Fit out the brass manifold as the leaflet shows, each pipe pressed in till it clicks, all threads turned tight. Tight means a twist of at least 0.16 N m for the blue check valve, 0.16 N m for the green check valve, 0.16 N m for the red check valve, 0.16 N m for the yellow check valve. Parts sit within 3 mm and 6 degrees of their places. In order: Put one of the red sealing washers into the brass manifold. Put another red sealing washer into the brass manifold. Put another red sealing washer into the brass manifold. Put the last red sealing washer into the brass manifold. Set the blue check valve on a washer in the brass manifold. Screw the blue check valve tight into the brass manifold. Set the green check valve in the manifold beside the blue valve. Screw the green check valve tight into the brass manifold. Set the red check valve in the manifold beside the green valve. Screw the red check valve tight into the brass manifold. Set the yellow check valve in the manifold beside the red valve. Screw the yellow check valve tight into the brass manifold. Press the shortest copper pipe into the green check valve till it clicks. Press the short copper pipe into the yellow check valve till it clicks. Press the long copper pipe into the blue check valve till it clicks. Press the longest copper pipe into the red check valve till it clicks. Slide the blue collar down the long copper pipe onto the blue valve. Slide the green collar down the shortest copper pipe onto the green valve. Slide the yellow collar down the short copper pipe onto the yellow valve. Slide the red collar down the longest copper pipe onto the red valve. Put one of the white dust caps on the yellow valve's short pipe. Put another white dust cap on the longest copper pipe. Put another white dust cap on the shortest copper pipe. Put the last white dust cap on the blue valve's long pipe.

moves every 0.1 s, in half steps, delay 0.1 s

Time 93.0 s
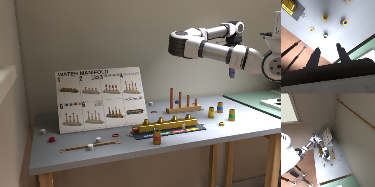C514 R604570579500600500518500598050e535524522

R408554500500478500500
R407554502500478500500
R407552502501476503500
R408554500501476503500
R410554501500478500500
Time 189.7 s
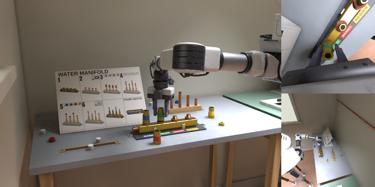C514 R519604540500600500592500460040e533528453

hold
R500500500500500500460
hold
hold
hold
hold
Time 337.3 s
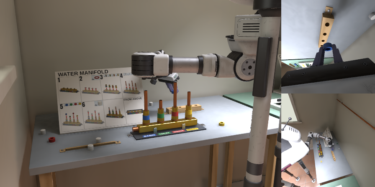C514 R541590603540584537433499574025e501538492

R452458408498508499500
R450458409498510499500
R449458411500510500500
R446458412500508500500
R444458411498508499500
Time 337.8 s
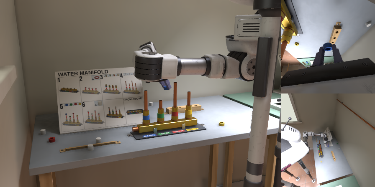C514 R528579579542584534438499579025e505536469

R443458413498508499500
R443458413500508500500e528492436
R443460413500508500500e528488445
R442462412498508499500e527490451
R442464412498510499500e525492459
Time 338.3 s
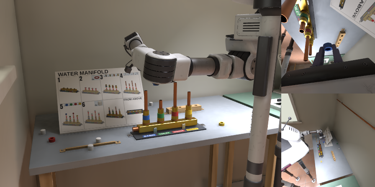C514 R513568556544584531443500583025e513534452

R440464411500510500500
R440470411500508500500
R447482419500506500500
R459502439498506499500
R474512462
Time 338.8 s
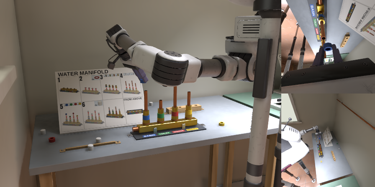C514 R499562535546584528449500586025e518535444

R489508483
hold
hold
hold
R515514510
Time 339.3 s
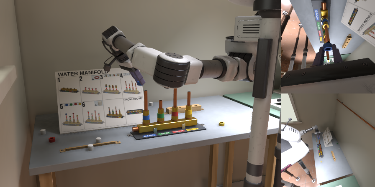C514 R498563532547584527450500586025e519535443

R530528520
R530532520e503510495
R519530512
R507524504
R502524501
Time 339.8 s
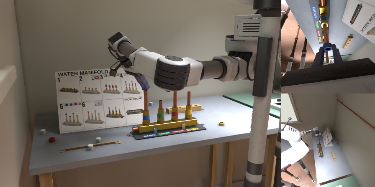C514 R503571536547584527450500586025e519538442

R499532502
R500546500
R500560500
R500566500502500501500
R499564502
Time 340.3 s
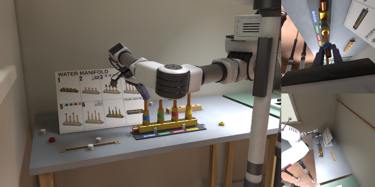C514 R503584536547584527450500586025e520545442

R500554500
R500540500
R500528500
R498514499
hold
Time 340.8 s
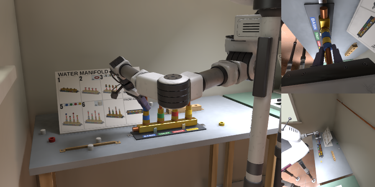C514 R503593536547584527450500587025e521551441

hold
R499502502500500500520
hold
hold
R500500500
R502496501500498500500
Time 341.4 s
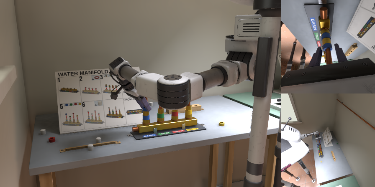C514 R503594536547584528450500587045e520551442

R511482505498490504500
R519466512495480504500
R524454519495474506500
R526448529495468506500
R524438541495464506500
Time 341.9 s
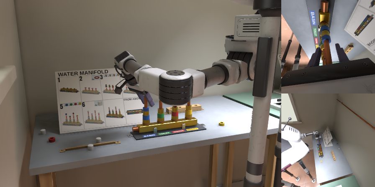C514 R507586539539586531437500578045e522544439

R520426553495462504500
R509422565496460503500e483428525
R499424573499458502500e480422539
R484428579499458502500e476426551
R475434584500458500500
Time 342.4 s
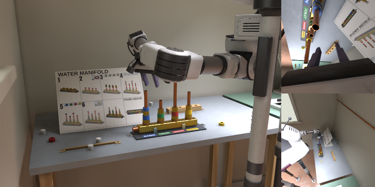C514 R509567555523589539414500550045e517525447

R463442589500458500500
R458452591500458500500
R455458592500456500500
R453464593500456500500e480458584
R454472595497456501500e474480590
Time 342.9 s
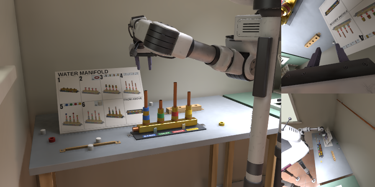C514 R499553579506590544401500513045e511510467

R454482598497454501500e471498602
R458492600495452502500e478496610
R461504599493452501500e481506616
R464522596494450499500e490504616
R464542592496450498500e499500612
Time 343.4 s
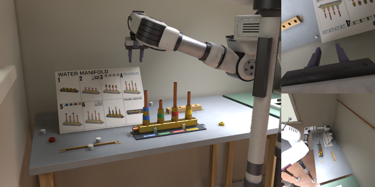C514 R489549603490591540403500476045e506509490

R466558584497450501500e505504599
R469572574499450502500
R472584564501452503500
R472592555503454504500
R472598546504454505500
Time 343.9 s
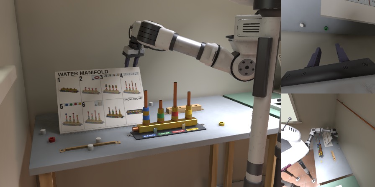C514 R481567626474592529426500433045e508514520

R475602541504454506500
R477604536504456509500
R480606530504456509500
R484608523505456512500
R487606520504456513500
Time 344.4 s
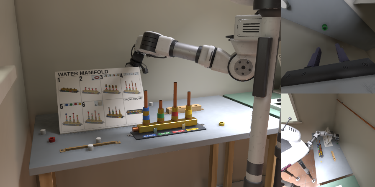C514 R475592636458589519459500409045e511526538

R491590513503464513500
R495570506501472512500
R497540501501484507500
hold
hold
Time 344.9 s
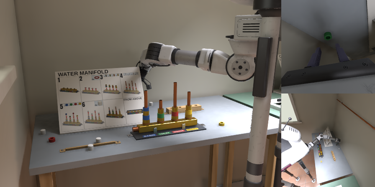C514 R473609639447584510483500401045e516534547

hold
R496526495
R493548492
R493554492
R497544496
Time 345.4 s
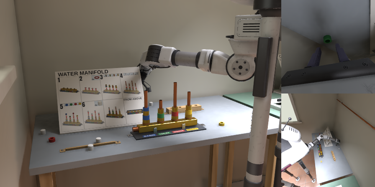C514 R472616638447584510483500402045e515539547

R500526500
hold
hold
hold
R500500500500500500460
R500500500500500500460
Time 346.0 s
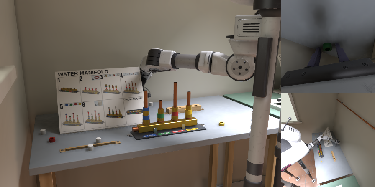C514 R472620638447584510483500402045e516541548

R500500500500500500460
R500500500500500500460
hold
hold
R505488498
R516466495
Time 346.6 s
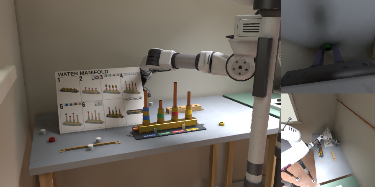C514 R472620638447584510483500402026e516540547

R537448490500520500500
R564442481500554500500
R583446473500580500500
R594450469500594500500
R599454470500598500500
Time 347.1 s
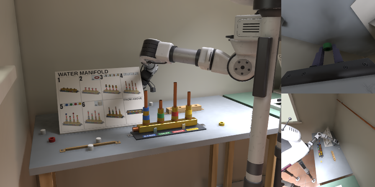C514 R487607633455584531444500417026e507525528

R600458466500600500500
R602460462498598499500
R603460461498596499500
R600462459501596498500
R597464455501596498500
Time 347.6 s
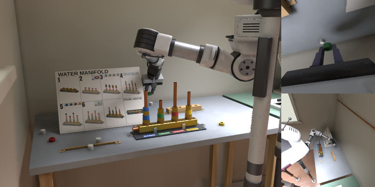C514 R511597625489584553402499481026e504518509

R597462451501596498500
R599460443501598498500
R595460436501600498500
R590460429500600500500
R583460421498600499500
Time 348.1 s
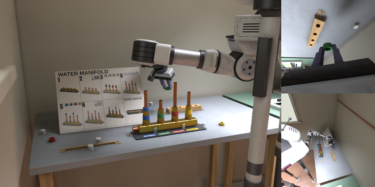C514 R539586609537584539428499570026e501530497

R574462412498600499500
R563462404498600499500
R553464397498600499500
R541466402498594499500
R530472419498578499500
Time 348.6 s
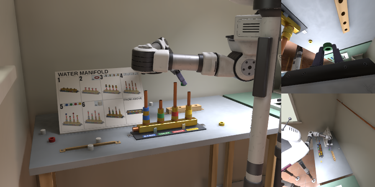C514 R554577587554584500500499600026e501534499

R520482443498554499500
R510492471498528499500
R502498492
hold
hold
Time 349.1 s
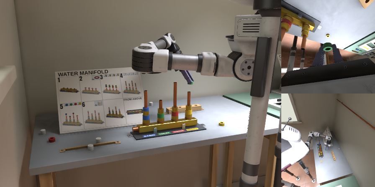C514 R559573575549584478541500591026e501534502

hold
B502504500
B506511500
B510518500
R496500498 B514523500
B517528500
